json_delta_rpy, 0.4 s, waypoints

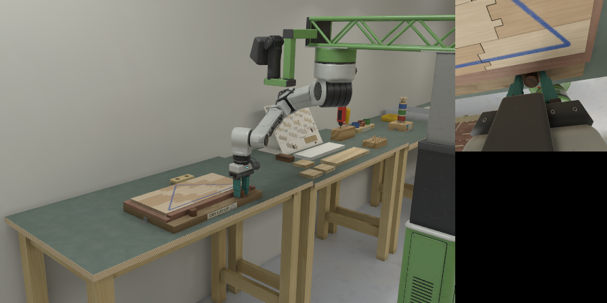R 622 153 47, 0 0 -100, 3 -100 0, 38. Base. Camera -535 1408 677, 68 -69 -26, -71 -70 1

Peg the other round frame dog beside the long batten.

{"arm": {"position": {"x": 0.3, "y": 14.5, "z": 73.4}, "rotation": {"roll": 0.2, "pitch": 0.3, "yaw": 0.0}, "grip": 0.75}}
